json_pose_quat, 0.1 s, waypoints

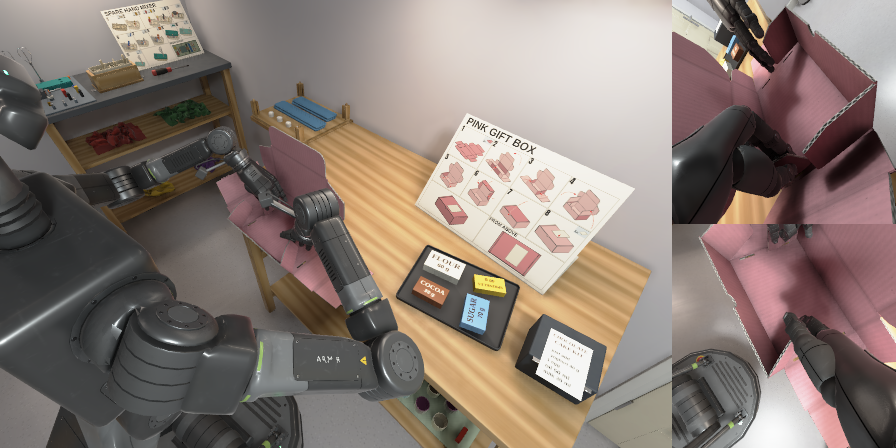R 333 -95 890, -54 7 -84, 76 47 -45, 29, tips 55 104 74, 28 143 97, 5 153 102, -17 142 101, -40 122 85. L 482 122 860, 23 -4 -97, 12 99 -1, 0, tips 15 -38 124, 21 -50 125, 4 -50 124, -12 -48 121, -28 -88 110. Base. Camera 12 -473 1530, 56 41 -72, 58 -81 0
{"right": {"position": [0.333, -0.095, 0.890], "rotation": [0.258, -0.504, -0.816, 0.114], "gripper": 0.029, "thumb": [0.055, 0.104, 0.074], "index": [0.028, 0.143, 0.097], "middle": [0.005, 0.153, 0.102], "ring": [-0.017, 0.142, 0.101], "little": [-0.040, 0.122, 0.085]}, "left": {"position": [0.482, 0.122, 0.860], "rotation": [0.116, 0.060, 0.991, -0.011], "gripper": 0.000, "thumb": [0.015, -0.038, 0.124], "index": [0.021, -0.050, 0.125], "middle": [0.004, -0.050, 0.124], "ring": [-0.012, -0.048, 0.121], "little": [-0.028, -0.088, 0.110]}, "base": [0.000, 0.000, 0.000]}

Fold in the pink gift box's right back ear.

{"right": {"position": [0.372, -0.166, 0.910], "rotation": [0.252, -0.488, -0.828, 0.110], "thumb": [0.056, 0.104, 0.075], "index": [0.028, 0.142, 0.097], "middle": [0.004, 0.153, 0.102], "ring": [-0.017, 0.145, 0.097], "little": [-0.040, 0.122, 0.086]}, "left": {"position": [0.481, 0.124, 0.852], "rotation": [0.103, 0.061, 0.993, -0.010], "thumb": [0.018, -0.068, 0.109], "index": [0.018, -0.028, 0.113], "middle": [0.005, -0.047, 0.123], "ring": [-0.012, -0.045, 0.119], "little": [-0.028, -0.089, 0.110]}, "base": [0.000, 0.000, -0.001]}
